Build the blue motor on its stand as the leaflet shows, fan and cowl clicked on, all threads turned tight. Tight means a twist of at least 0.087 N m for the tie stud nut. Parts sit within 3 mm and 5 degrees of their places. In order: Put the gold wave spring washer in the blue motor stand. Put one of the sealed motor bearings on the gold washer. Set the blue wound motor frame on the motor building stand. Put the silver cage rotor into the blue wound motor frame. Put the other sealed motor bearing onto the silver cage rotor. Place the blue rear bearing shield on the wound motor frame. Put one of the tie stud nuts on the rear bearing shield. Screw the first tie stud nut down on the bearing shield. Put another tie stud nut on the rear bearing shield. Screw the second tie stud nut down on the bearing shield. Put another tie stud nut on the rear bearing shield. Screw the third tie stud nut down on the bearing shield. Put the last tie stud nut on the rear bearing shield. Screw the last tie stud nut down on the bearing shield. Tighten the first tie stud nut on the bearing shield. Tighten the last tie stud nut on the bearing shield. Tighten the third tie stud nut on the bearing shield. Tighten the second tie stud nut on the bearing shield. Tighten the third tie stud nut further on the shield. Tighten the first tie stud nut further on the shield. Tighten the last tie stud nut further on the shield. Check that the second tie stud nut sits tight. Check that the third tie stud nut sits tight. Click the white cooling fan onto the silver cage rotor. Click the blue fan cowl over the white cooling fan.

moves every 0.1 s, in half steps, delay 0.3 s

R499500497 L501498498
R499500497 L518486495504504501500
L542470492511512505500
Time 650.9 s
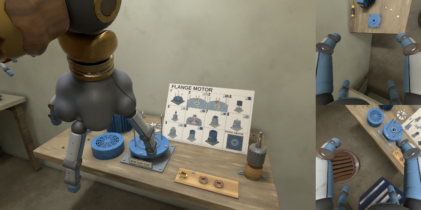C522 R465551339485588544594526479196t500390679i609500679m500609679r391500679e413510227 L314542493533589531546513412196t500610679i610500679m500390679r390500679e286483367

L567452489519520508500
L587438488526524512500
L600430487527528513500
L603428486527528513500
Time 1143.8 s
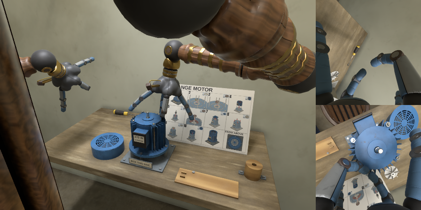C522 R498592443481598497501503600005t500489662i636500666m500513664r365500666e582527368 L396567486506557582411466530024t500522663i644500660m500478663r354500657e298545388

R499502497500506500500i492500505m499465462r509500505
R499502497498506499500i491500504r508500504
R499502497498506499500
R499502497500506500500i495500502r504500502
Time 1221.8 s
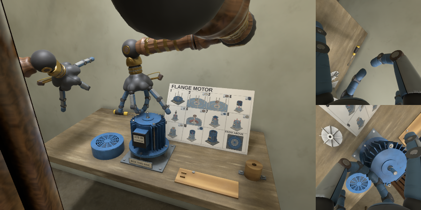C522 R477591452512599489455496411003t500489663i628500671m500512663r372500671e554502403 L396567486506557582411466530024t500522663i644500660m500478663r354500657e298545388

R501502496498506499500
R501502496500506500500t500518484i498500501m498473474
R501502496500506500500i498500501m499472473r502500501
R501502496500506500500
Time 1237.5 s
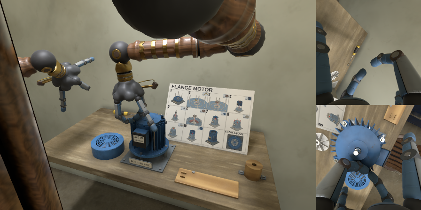C522 R469591431510600499428506430003t500489663i627500672m500512663r384500677e560509398 L396567486506557582411466530024t500522663i644500660m500478663r354500657e298545388

R502506497502506501500
R502506497502506501500
R502506497502506501500
R502506497502506501500
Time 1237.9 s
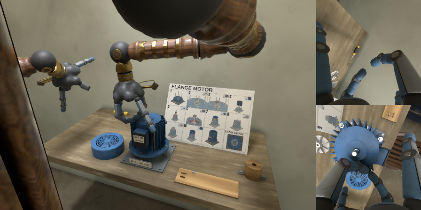C522 R469591431509600499425506434003t500489662i627500672m500512663r384500677e560509398 L396567486506557582411466530024t500522663i644500660m500478663r354500657e298545388

R502506497502506501500
R502506497502506501500
hold
hold
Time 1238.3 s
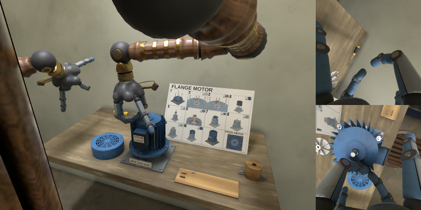C522 R469591431508600499422506438003t500489662i627500672m500512663r384500677e561510397 L396567486506557582411466530024t500522663i644500660m500478663r354500657e298545388

R502506497502508501500e500500500
R502506497503516502500
R502506497503518502500
R502506497503518502500
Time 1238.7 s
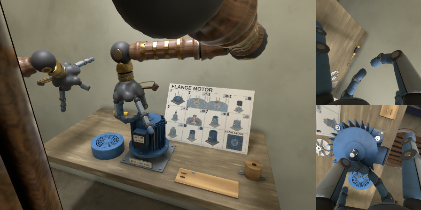C522 R469591431508600500420506440003t500489662i627500672m500512663r384500677e561511397 L396567486506557582411466530024t500522663i644500660m500478663r354500657e298545388

R502506497504518501500t500523476m500467468
R502506497504518501500
R502506497503512502500
hold
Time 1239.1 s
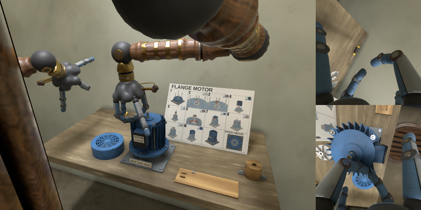C522 R469591431507600501413506452003t500489662i627500672m500512663r384500677e562512396 L396567486506557582411466530024t500522663i644500660m500478663r354500657e298545388

hold
R501498498
hold
hold
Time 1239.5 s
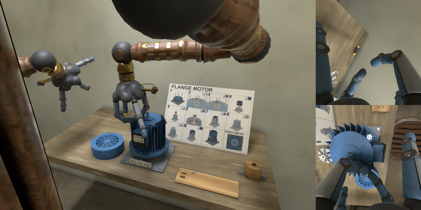C522 R469591431506600502409506458003t500489663i627500672m500511663r384500677e563513395 L396567486506557582411466530024t500522663i644500660m500478663r354500657e298545388

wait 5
Rt500523477m500469470
Rt500512490i501500499m500483487
Rt500499500i501500500m500499500
Ri501500500m500501500
Rt500498500m500502500
Rt500497500m500503500
Rt500496500m500504500
R501498496t500491500i509500494m500511500r487500493
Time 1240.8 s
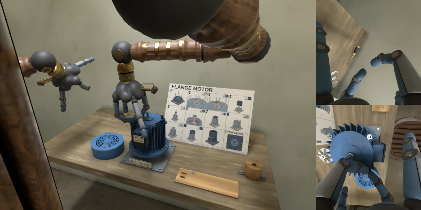C522 R469591431506600502409506458004t500488663i627500672m500512663r384500677e563513395 L396567486506557582411466530024t500522663i644500660m500478663r354500657e298545388

Ri512500492m500508500r483500491
Rt500493500i515500488r479500487
Rt500494501i510500492r483500488
Ri509500492r487500491
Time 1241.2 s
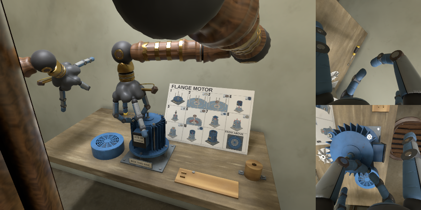C522 R469591431506600502409506458017t500482662i630500670m500519663r378500674e563513395 L396567486506557582411466530024t500522663i644500660m500478663r354500657e298545388

Rt500495502i509500492r493500495
Rt500495503i505500496r496500497
Ri505500496
Rt500495503i505500496
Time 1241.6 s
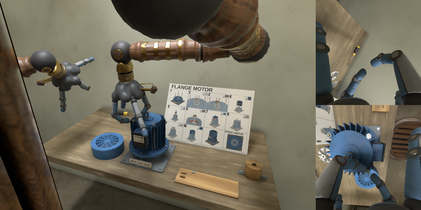C522 R468591430506600502409507458023t500479661i640500663m500522663r357500660e562513395 L396567486506557582411466530024t500522663i644500660m500478663r354500657e298545388

Rt500495503r499500499
hold
hold
Rt500496503
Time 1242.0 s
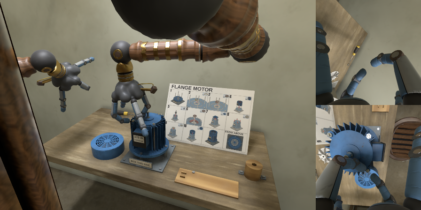C522 R468591430507600502409507458024t500478662i645500659m500522663r355500658e562513395 L396567486506557582411466530024t500522663i644500660m500478663r354500657e298545388

hold
Rt500496503
hold
Rt500497503m500499500
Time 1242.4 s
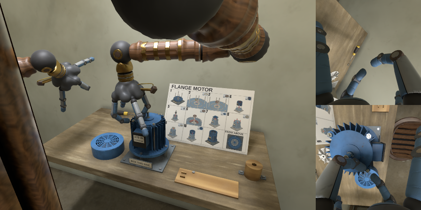C522 R468591430507600503409507458024t500478663i646500657m500522663r354500658e562513395 L396567486506557582411466530024t500522663i644500660m500478663r354500657e298545388

R506502499494476498500t500499500m500499499
R506504502489438495500t500506496i496500503m500491494r503500503
R503504502486416493500t500513491i493500506m500482487r507500506
R501500498485410490500t500518486i492500506m500475480r507500506e471460529
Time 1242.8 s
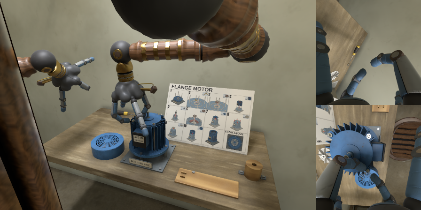C522 R468591430507600502410507456024t500478664i646500657m500522663r354500657e562513395 L396567486506557582411466530024t500522663i644500660m500478663r354500657e298545388

R499498494488408490500t500513490i492500506m500481485r508500506
R499498497492410490500t500494506i505500496m500507507r495500496
R499500494494434494500t500491509i508500493m500511510r493500494e483472515
R501498496498470496500
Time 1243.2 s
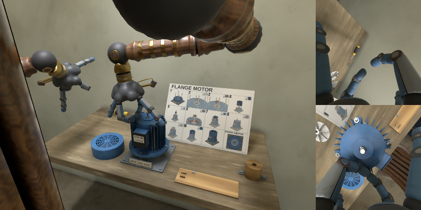C522 R469592431514599498454505411000t500491654i639500663m500507653r360500663e558506400 L396567486506557582411466530024t500522663i644500660m500478663r354500657e298545388

Rm500510508
Rm500504502r497500497
R501498498i501500500m500500501r497500497
Rt500504501m500495500
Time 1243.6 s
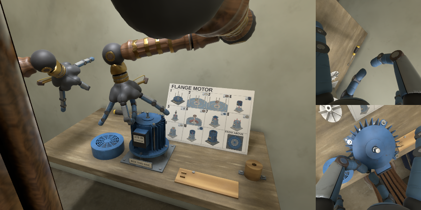C522 R469592430519598501492503400013t500483662i645500658m500516662r357500660e554500403 L396567486506557582411466530024t500522663i644500660m500478663r354500657e298545388

hold
Rt500505500m500494499
Rm500494499
Rt500502498m500497498r497500497
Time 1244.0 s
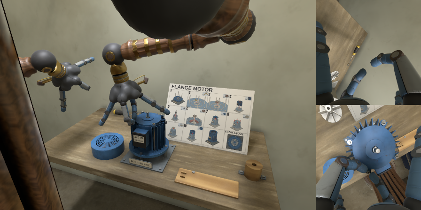C522 R469592431519598501491503400012t500484663i647500657m500516663r357500661e554500403 L396567486506557582411466530024t500522663i644500660m500478663r354500657e298545388

Rt500504496i497500502m500494495r499500499
Rt500507494i493500506m500491492r503500503
Ri493500506m500490492r507500505
R501500498502502501500i492500506r508500506
R501500498501508503500i492500506r508500506
R502500497501512503500i492500506r508500505
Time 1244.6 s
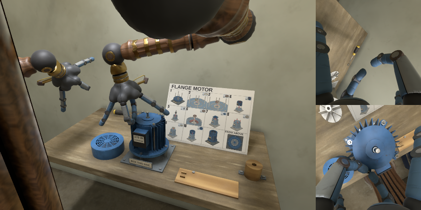C522 R469592431519598501491503400009t500486663i643500660m500514664r359500662e554500403 L396567486506557582411466530024t500522663i644500660m500478663r354500657e298545388

R502500497502512501500t500506496i492500505r507500505
R502500497502512501500i492500505
R501498498500512500500i493500504r504500502
R502498497500510500500i493500504r499500499
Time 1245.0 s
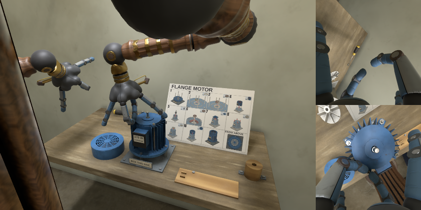C522 R469592431517598501486503401009t500486663i634500668m501514664r369500669e555501403 L396567486506557582411466530024t500522663i644500660m500478663r354500657e298545388

Rt500505497i494500503r498500499
Ri495500503r502500501
Ri496500502r503500502
Ri496500501r501500501
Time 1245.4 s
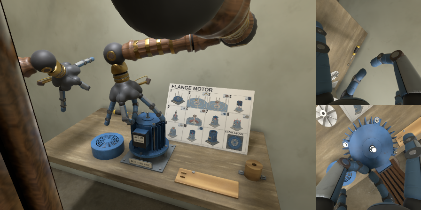C522 R469592430517599500478504403006t500488662i624500673m501514664r375500673e555502403 L396567486506557582411466530024t500522663i644500660m500478663r354500657e298545388

R501500498i498500500r501500501
R501498498t500503498i501500500m500494495r501500500
Rt500501500m500499500
Rt500499500m500501500
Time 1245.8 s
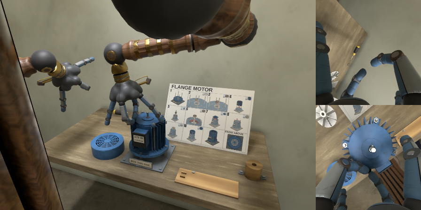C522 R469592430517599500477504403006t500488662i618500676m501514664r374500673e555502403 L396567486506557582411466530024t500522663i644500660m500478663r354500657e298545388

Rt500498500m500502500r498500499
Rt500497500m500503500r499500499
R501500496t500495500i505500497m500504500r497500498
Rt500492500i514500492m500507499r490500493
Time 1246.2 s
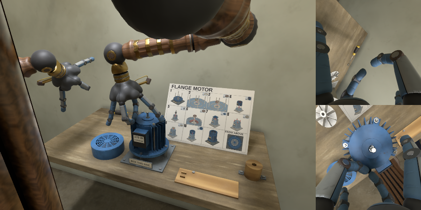C522 R469591431517599500477504403007t500488662i620500676m501514664r380500677e555502403 L396567486506557582411466530024t500522663i644500660m500478663r354500657e298545388

Ri519500487r481500487
Rt500496501i518500487r484500489
Rm499501500r486500490
Ri509500493r490500492
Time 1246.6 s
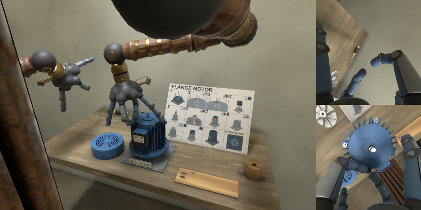C522 R469592430517599500477504403017t500482662i625500673m501518663r377500674e555502403 L396567486506557582411466530024t500522663i644500660m500478663r354500657e298545388

Ri507500494
hold
Ri504500496
Rr499500499
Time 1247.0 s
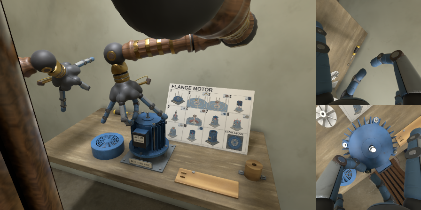C522 R469592430517599500477504403024t500478663i639500664m500522663r358500661e555502403 L396567486506557582411466530024t500522663i644500660m500478663r354500657e298545388

R501498498500498500500t500504500m500496500
R501498498500492500500t500502499i500500501m500497499
R499496497501490498500t500501500i501500500m500499500
Rt500501499m500499499
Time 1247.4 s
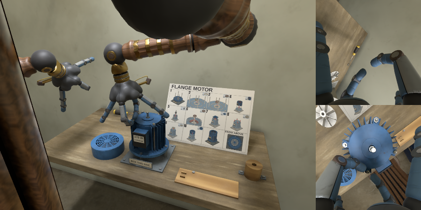C522 R469592430517599500477504403024t500478663i645500658m500522663r355500658e555502403 L396567486506557582411466530024t500522663i644500660m500478663r354500657e298545388

R501498498500498500500t500503499i498500501m500496498r502500502
Rt500500501i500500499m501500500r500500499
Rt500501499i499500501m500497498r501500501
Rt500500501i502500499m500501501r499500499
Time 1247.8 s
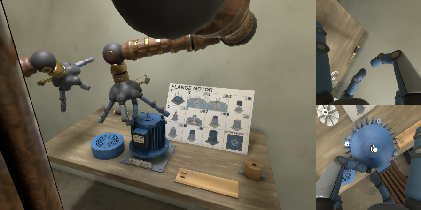C522 R469591431518598501482504402019t500481662i646500658m500519662r354500658e555501403 L396567486506557582411466530024t500522663i644500660m500478663r354500657e298545388

Rt500502499i499500502m500497499r499500499
Rt500503501i501500500m500498502r498500498
Rt500504500m500497501r498500498
Rt500504501m500497502
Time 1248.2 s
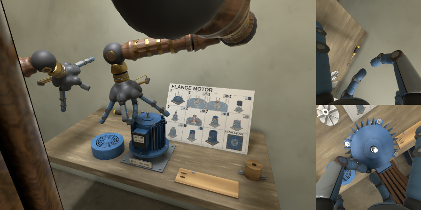C522 R469591431518598501483504402015t500482662i646500658m500517661r356500660e555501403 L396567486506557582411466530024t500522663i644500660m500478663r354500657e298545388

Rt500505500m500495500
Rt500505500m500495500
Rt500505500m500494500
Rt500501499m500497498
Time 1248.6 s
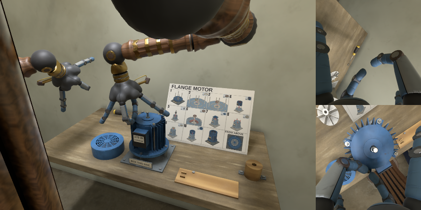C522 R469591431518598501483504402009t500486663i646500658m500515663r357500660e555501403 L396567486506557582411466530024t500522663i644500660m500478663r354500657e298545388

Rt500502496i498500502m500494494r500500499
R502502497500502500500t500503496i495500504r502500502
R501500498502508501500t500505497i494500505m500493496r503500502
R501500498502512501500i494500505m500493496r502500502
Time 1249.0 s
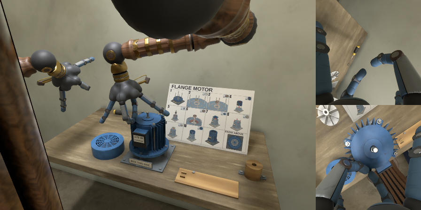C522 R469591431518598501483504402003t500489664i646500658m500512665r357500660e555501403 L396567486506557582411466530024t500522663i644500660m500478663r354500657e298545388

R502500497502514501500t500506497i492500506m500492495r503500502
R502500497502512501500t500506496i492500506m499491494r502500502
Rt500507495i493500505m500490493r503500502
Ri493500505m500489493r507500504
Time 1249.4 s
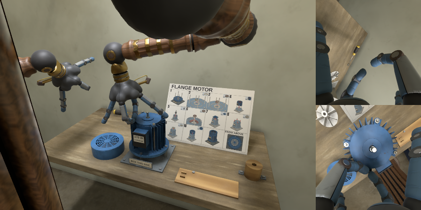C522 R469591431517598500478504403003t500489663i640500663m500512663r363500666e555502403 L396567486506557582411466530024t500522663i644500660m500478663r354500657e298545388

hold
Ri495500503r508500505
R501502498499502502500t500509493i500500499m499487490r507500504
R501502498499504502500i503500498m499486490r505500502
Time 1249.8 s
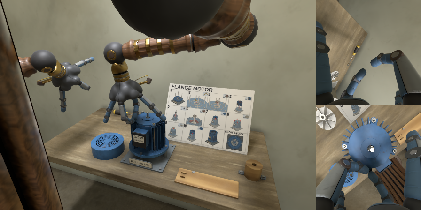C522 R469591431517599500473505404003t500489663i631500670m500512663r368500668e555502402 L396567486506557582411466530024t500522663i644500660m500478663r354500657e298545388

R502502497500504500500t500510492i501500499m499485489r501500500
R502502497502504501500m499484488r497500498
R502502497502506501500t500511492i499500500
R502502497500506500500t500511491i499500500m499483487
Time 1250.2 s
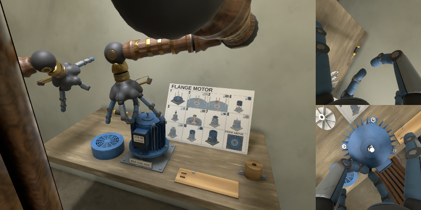C522 R469591431516599499471504404003t500489663i628500671m500512664r377500674e556503402 L396567486506557582411466530024t500522663i644500660m500478663r354500657e298545388

R502502497500506500500
R502502497502506501500t500512490i498500501m499482485
R502502497502504501500t500513490i498500501m499481485r501500501
R502502497500504500500
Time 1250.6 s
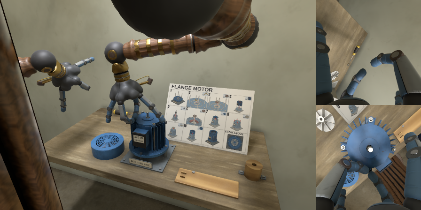C522 R469591431516599499468505406003t500489663i627500671m500512664r374500672e556503402 L396567486506557582411466530024t500522663i644500660m500478663r354500657e298545388

R501502498500506500500t500514488i497500502m499480483r502500501
R502502497502506501500m499479482r503500501
R502502497502506501500
R502502497500506500500t500515487i497500501m499477481r502500501
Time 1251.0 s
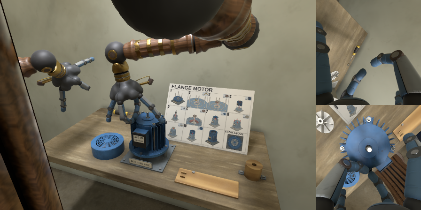C522 R469591431516599499464505407003t500489664i625500672m500512664r375500672e556504402 L396567486506557582411466530024t500522663i644500660m500478663r354500657e298545388

R502502497500504500500i497500501r502500501
R502502497502504501500t500516486i497500501m499476479r503500502
R502502497502506501500
R502502497500506500500t500517485i498500501m499475478r503500502
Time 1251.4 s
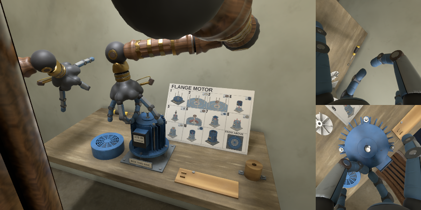C522 R469591431515599499460505409003t500489664i623500674m500512664r378500673e557504401 L396567486506557582411466530024t500522663i644500660m500478663r354500657e298545388

R502502497499506502500i497500502r503500501
hold
R502504497502504501500i497500501m499474477r502500501
R502504497502506501500
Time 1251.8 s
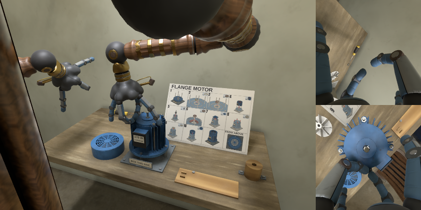C522 R469591431515599499456506410003t500490664i620500675m500512664r381500675e557505401 L396567486506557582411466530024t500522663i644500660m500478663r354500657e298545388

R502504497500506500500
hold
hold
hold
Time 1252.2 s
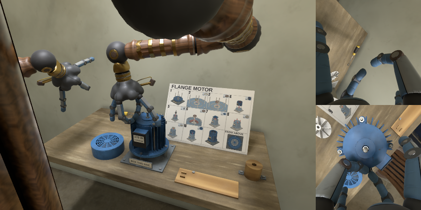C522 R469591431514599499453505412003t500490664i616500677m500512664r383500676e558506400 L396567486506557582411466530024t500522663i644500660m500478663r354500657e298545388

hold
R502504497502502501500t500520482m499471473
R502504497502506501500t500521480i501500500m499469470e500498500
R502504497502506501500t500522479i502500500m499468469r499500499
R502504497502506501500m499468468
R502504497502506501500t500523478m499467467
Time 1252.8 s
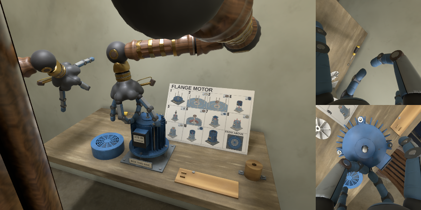C522 R469591431514599499451506413003t500490664i616500676m500512664r384500677e558506400 L396567486506557582411466530024t500522663i644500660m500478663r354500657e298545388

R502504497500506500500
R502504497499508502500t500523477m499466466
R502504497501508503500m499466465
R502504497502506501500t500524476i499500500m499465464r501500501
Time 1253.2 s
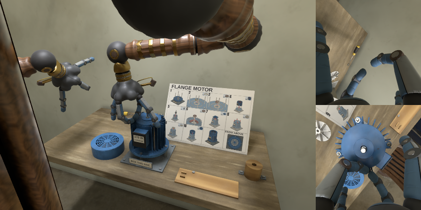C522 R469591431513599499447506416003t500490664i618500676m500512664r383500676e558505400 L396567486506557582411466530024t500522663i644500660m500478663r354500657e298545388

R502504497502506501500
R502504497502506501500
R502504497502506501500
R501504498502508501500i499500500r501500500
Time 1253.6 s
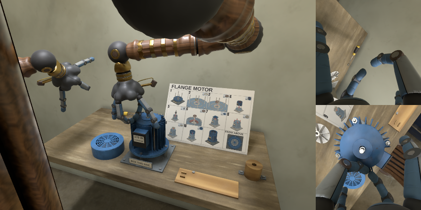C522 R469591431512599498442506418003t500490663i617500676m500512664r383500676e558506400 L396567486506557582411466530024t500522663i644500660m500478663r354500657e298545388

R501504498502508501500
R502504497502506501500
R502504497502506501500
R501504498500506500500
